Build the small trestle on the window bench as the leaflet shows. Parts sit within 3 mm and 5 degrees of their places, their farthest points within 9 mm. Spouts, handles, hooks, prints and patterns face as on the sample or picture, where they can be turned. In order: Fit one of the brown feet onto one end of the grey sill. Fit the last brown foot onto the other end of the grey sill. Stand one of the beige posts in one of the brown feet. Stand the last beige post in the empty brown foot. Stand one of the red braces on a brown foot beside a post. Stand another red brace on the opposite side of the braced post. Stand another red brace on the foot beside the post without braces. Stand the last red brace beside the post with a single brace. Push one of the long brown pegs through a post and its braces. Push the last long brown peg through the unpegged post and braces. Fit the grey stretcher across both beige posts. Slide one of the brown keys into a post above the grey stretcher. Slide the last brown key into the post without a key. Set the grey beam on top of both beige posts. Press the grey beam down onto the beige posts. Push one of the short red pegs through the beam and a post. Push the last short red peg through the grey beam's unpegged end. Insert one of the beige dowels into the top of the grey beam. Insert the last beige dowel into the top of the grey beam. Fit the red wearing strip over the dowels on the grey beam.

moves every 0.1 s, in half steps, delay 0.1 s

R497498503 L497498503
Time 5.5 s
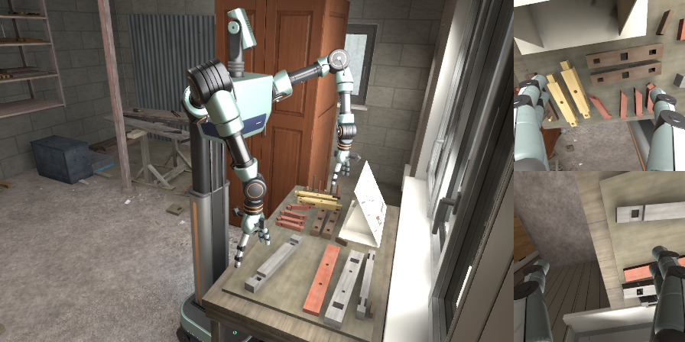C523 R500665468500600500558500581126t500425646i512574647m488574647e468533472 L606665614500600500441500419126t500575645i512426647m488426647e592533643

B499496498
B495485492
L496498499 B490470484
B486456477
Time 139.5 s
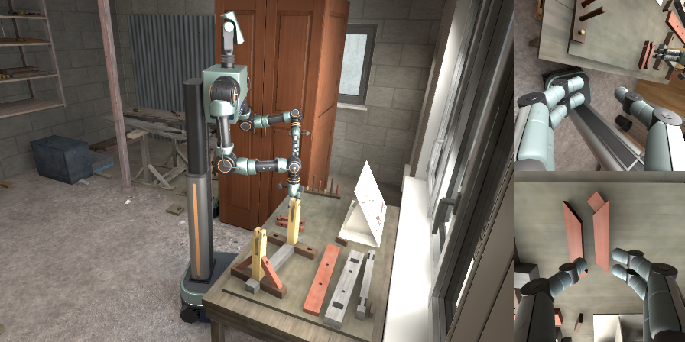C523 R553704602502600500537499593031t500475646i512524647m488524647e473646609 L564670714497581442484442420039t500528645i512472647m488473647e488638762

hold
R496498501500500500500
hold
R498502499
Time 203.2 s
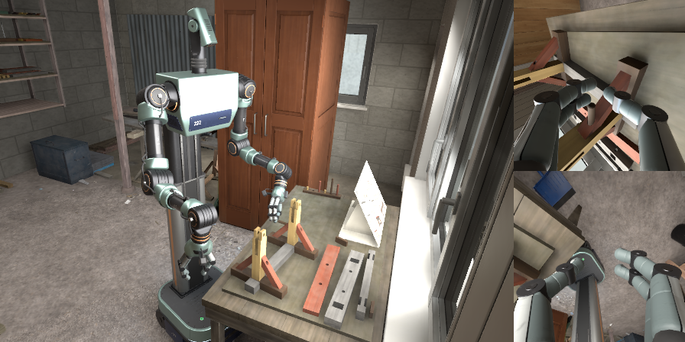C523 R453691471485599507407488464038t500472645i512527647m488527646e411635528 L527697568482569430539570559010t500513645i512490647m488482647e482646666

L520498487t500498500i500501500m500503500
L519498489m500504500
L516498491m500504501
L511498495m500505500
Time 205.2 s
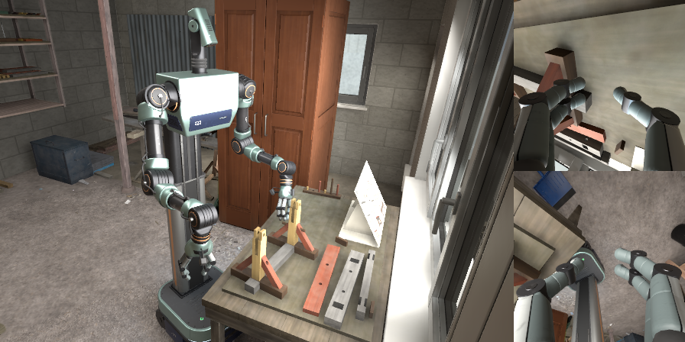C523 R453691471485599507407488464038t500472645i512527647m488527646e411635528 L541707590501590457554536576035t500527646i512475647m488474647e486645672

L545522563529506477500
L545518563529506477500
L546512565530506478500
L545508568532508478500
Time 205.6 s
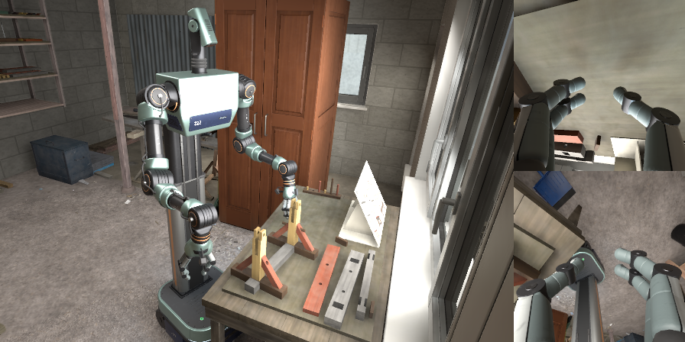C523 R453691471485599507407488464038t500472645i512527647m488527646e411635528 L553712606517596480562505578035t500527646i512474647m488474647e488644675

L545504570532510478500
L544502566530510478500
L545498568529512477500
L544494566530512478500
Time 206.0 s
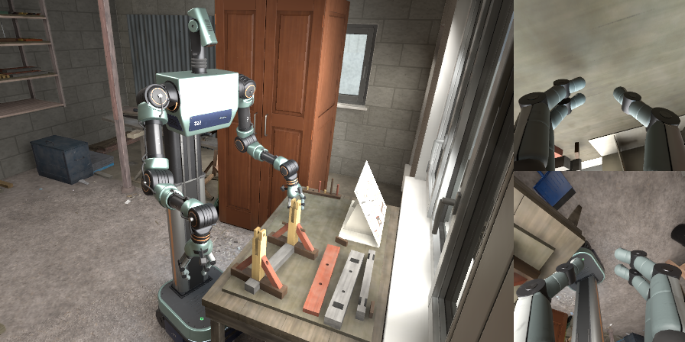C523 R453691471485599507407488464038t500472645i512527647m488527646e411635528 L564713621532595500567477571035t500527646i512474647m488474647e490643678

L543490564530512478500
L542486562530514478500
L540484563531514480500
L541482561529516481500
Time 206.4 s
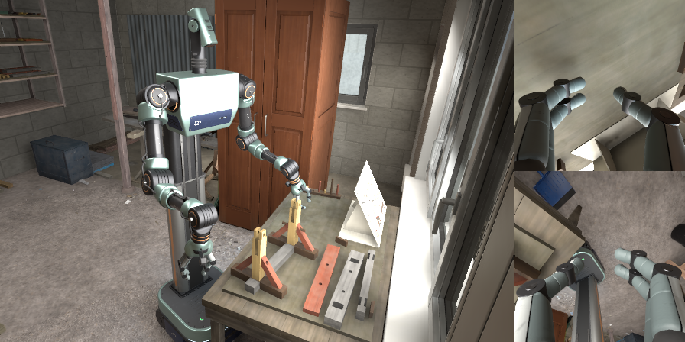C523 R453691471485599507407488464038t500472645i512527647m488527646e411635528 L573710635547587516568453556035t500527646i512474647m488474647e492641682

L541480559529516481500
L537478556529516481500
L538474553529518481500
L537474551529518481500
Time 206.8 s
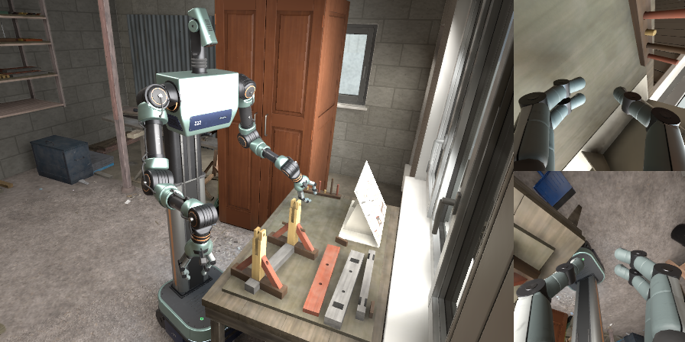C523 R453691471485599507407488464038t500472645i512527647m488527646e411635528 L583705647561575527566434535035t500527646i512474647m488474647e494639687

L534474548530518483500
L533472547530518483500
L532472543528520484500
L530472539529520485500
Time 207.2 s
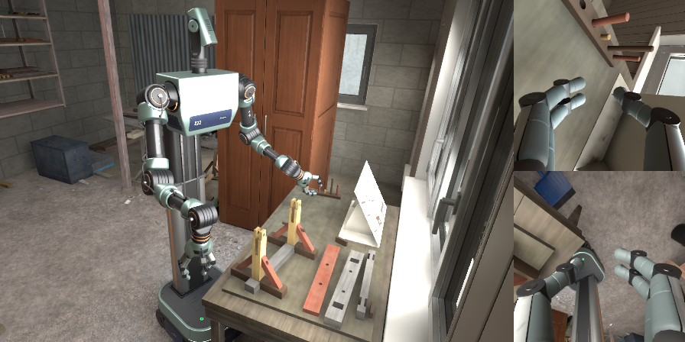C523 R453691471485599507407488464038t500472645i512527647m488527646e411635528 L590699657574560532560421510035t500527646i512474647m488474647e495636692

L528472536530520485500
L526472535529520485500
L524474531529520487500
L523474529529522487500
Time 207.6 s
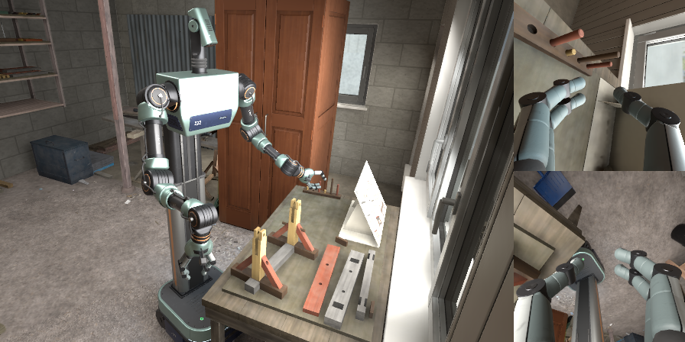C523 R453691471485599507407488464038t500472645i512527647m488527646e411635528 L597693664584545531551416483035t500527646i512474647m488474647e497633697

L521476528529522487500
L519476524528522488500
L516478521528522490500
L515480520528522490500
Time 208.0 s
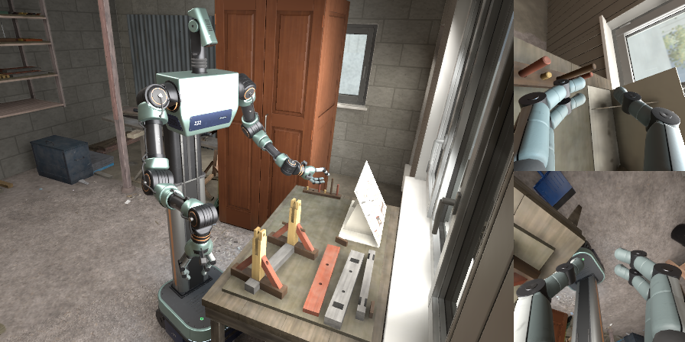C523 R453691471485599507407488464038t500472645i512527647m488527646e411635528 L602688669592531525539418457035t500527646i512474647m488474647e498629702

L512484519528524490500
L512486517529524492500
L509488516529522492500
L506490515529522492500
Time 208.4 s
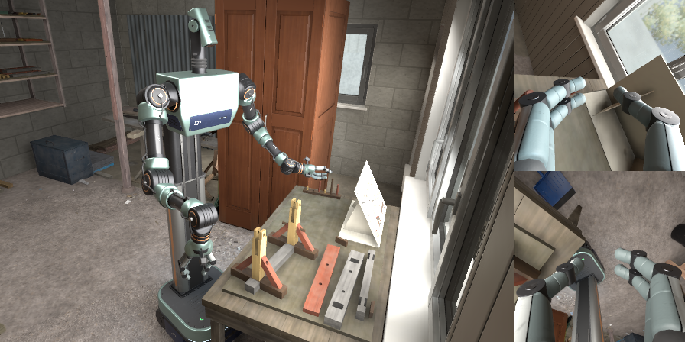C523 R453691471485599507407488464038t500472645i512527647m488527646e411635528 L605685672597521514525428435035t500527646i512474647m488474647e499626706

L505494515528524494500
L502498514528524494500
L501500513530524494500
L497502514530522494500
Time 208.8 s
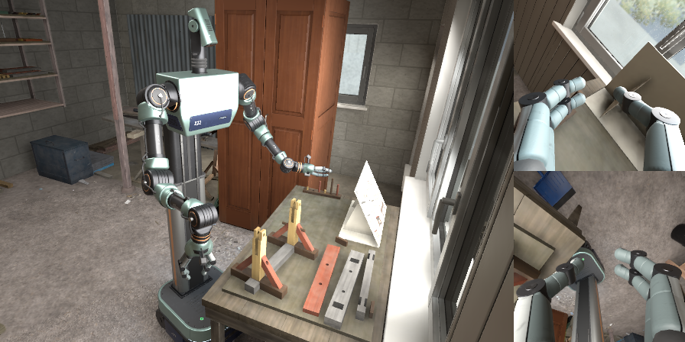C523 R453691471485599507407488464038t500472645i512527647m488527646e411635528 L606685675599516502511442420035t500527646i512474647m488474647e500623709

L496506515528524494500
L495508513529524496500
L491512515532524497500
L489516516529522496500
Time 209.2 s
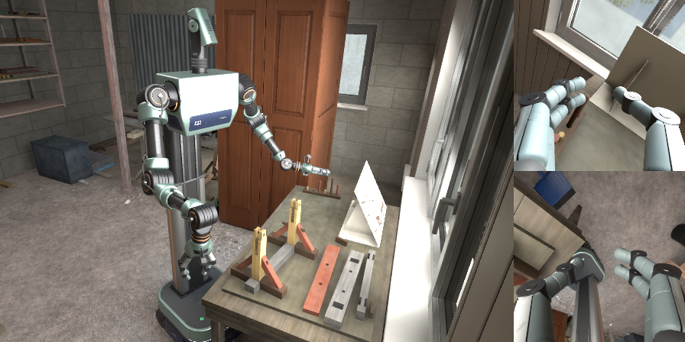C523 R453691471485599507407488464038t500472645i512527647m488527646e411635528 L605687678598514486491464407035t500527646i512474647m488474647e501620712

L490518517529522496500
L488520518530524498500
L485522520530524498500
L483524521528522499500
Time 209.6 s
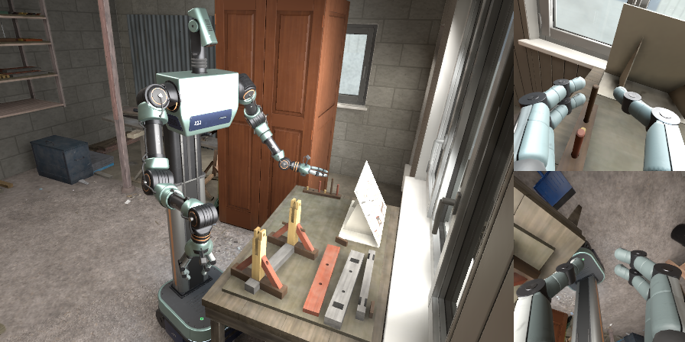C523 R453691471485599507407488464038t500472645i512527647m488527646e411635528 L603692681595516472474485404035t500527646i512474647m488474647e501619712

L485524520526520500500
L487518516519514498500
L491510510511508500500
L495504504504504500500
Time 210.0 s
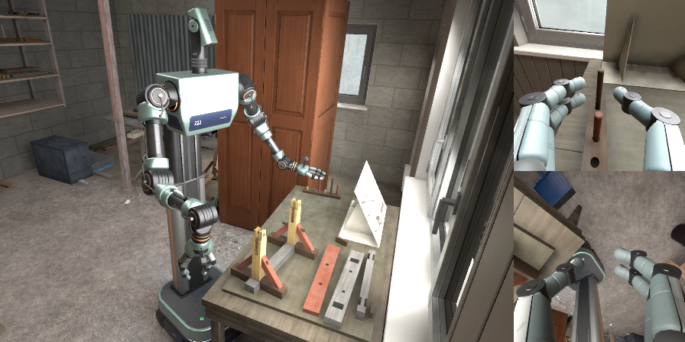C523 R453691471485599507407488464038t500472645i512527647m488527646e411635528 L600696684591521465464499407035t500527646i512474647m488474647e502619712

hold
hold
hold
L513500494
L527504486
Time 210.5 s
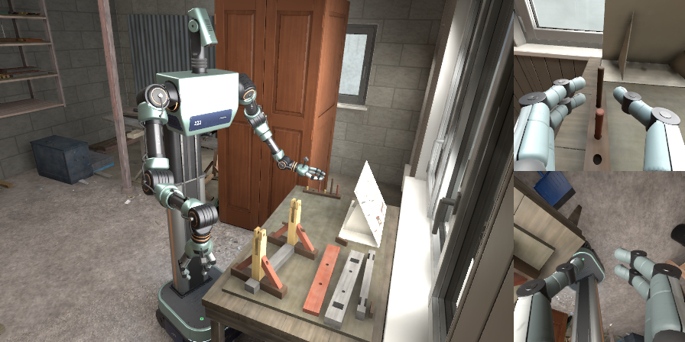C523 R453691471485599507407488464038t500472645i512527647m488527646e411635528 L600697684591521464463500407035t500527646i512474647m488474647e502620711

L536504482
L536506482
L531504487
L526504489t500496500i500504500m500504500
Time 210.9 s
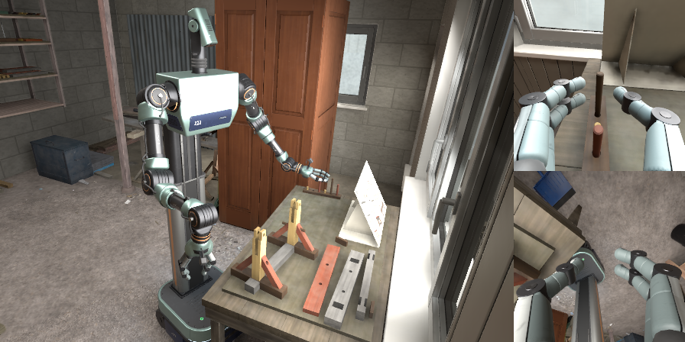C523 R454691471485599507407488464038t500472645i512527647m488527646e411635528 L608698680591521464463500407035t500527646i512474647m488474647e506624706

L522504490t500495500i500505500m500505500
L520502491t500495500i500505500m500505500
L513500494t500495500i500505500m500505500
Lt500495500i500505500m500505500
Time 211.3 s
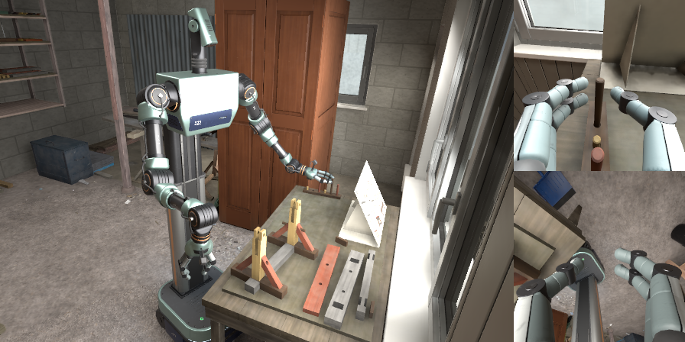C523 R453691471485599507407488464038t500472645i512527647m488527646e411635528 L613699678591521464463500407026t500522646i512479647m488479646e509626702

Lt500495500i500505500m500505500
Lt500495500i500505500m500505500
Lt500495500i500505500m500505500
Lt500495500i500505500m500505500
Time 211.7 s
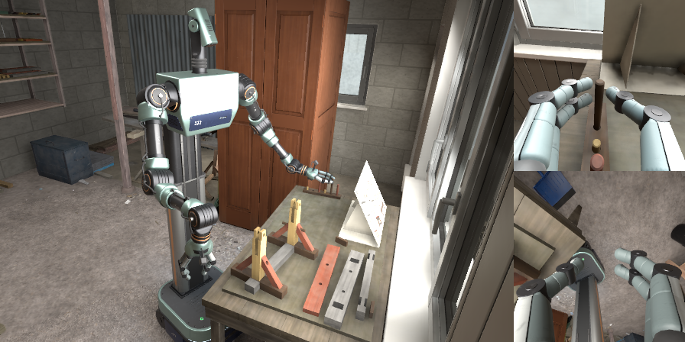C523 R453691471485599507407488464038t500472645i512527647m488527646e411635528 L613699678591521464463500407014t500516646i512485647m488485647e509626702

Lt500495500i500505500m500505500
Lt500499500i500505500m500505500
Lt500497499i500503499m500502499
Lt500492496i500505497m500504497
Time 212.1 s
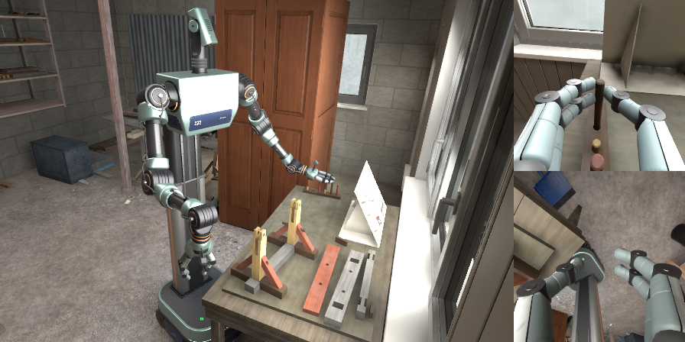C523 R453691471485599507407488464038t500472645i512527647m488527646e411635528 L613699678591521464463500407008t500514646i512489647m488489647e509626702

R495500504 L498494501499500498500t500488494i500507496m500507496
R486510517500498500500 L498476501
R476522530500496500500 L498458501i500508497
R471526539498496501500 L495450498498498501500t500490496m500508497
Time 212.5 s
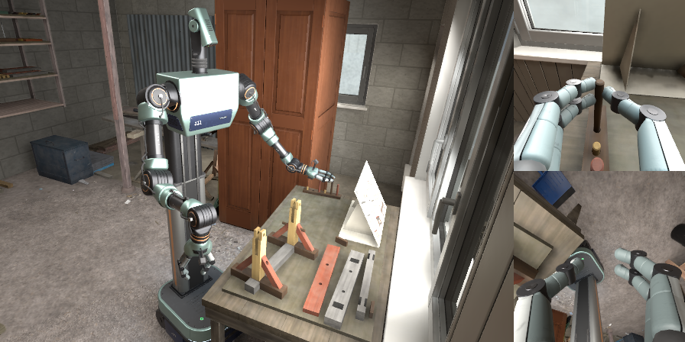C523 R451693474485599507408488463038t500472645i512527647m488527646e408637531 L614695678591520464463500407006t500512645i512488646m488489646e509623706

R472522536498496501500 L489454494492496501500
R482514523 L480470485485492505500
L475488478477488508500
L472496471472484510500
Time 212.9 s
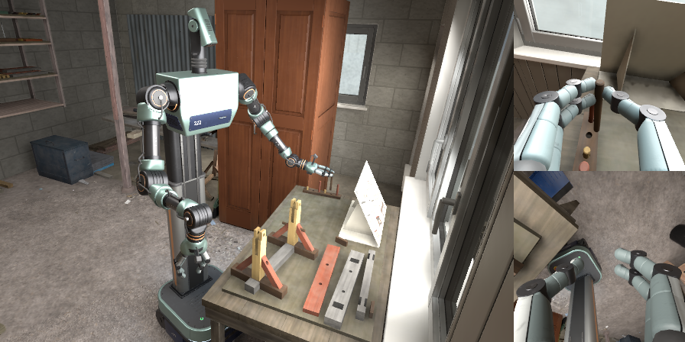C523 R447696479484599505409487462038t500472645i512527647m488527646e404639535 L610689676592520467469489406006t500512645i512488646m488489646e507617712

L469498470470482511500
L468498470468482512500
L467496473468482512500
L466496471468482512500
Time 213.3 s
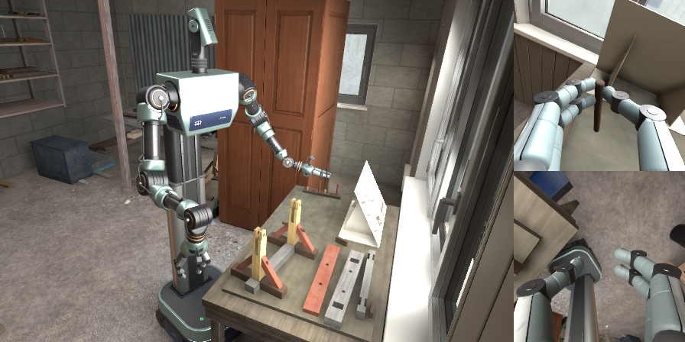C523 R448696479484599505409487462038t500472645i512527647m488527646e404639535 L604689669594522475484464408006t500512645i512488646m488489646e502618713

L468498470471482513500
L469498470471482513500
L469496470469482513500
L468496470469482513500
